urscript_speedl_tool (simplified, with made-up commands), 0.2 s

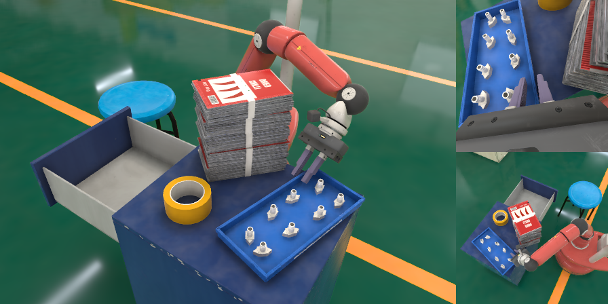R 185 625 695, -54 71 -45, -64 0 76, 22. Camera 652, 0 62 78, 100 0 0

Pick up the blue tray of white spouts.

speedl(in_tool([-0.007, 0.001, 0.012, 0.00, 0.00, 0.00]), a=5)
rq_move(204)
